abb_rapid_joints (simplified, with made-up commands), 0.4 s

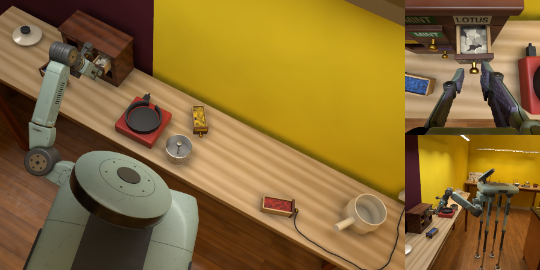R joints -82 98 55 84 80 98 9, 708 315 149, 44 -13 -89, -30 -96 -1, 30. Torso joints 550. Base. Camera -195 -147 1377, 51 -1 -86, 18 -98 12
MoveAbsJ [-81.8,97.6,55.0,84.5,80.1,98.0,8.8], v10, fine, tool0;
g_MoveTo 30.3;
Set_torso [550.3];
Set_base [0.0,0.0,0.0];

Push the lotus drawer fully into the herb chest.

MoveAbsJ [-76.4,98.5,56.1,79.6,82.2,96.9,8.8], v100, fine, tool0;
Set_base [0.1,0.0,0.0];
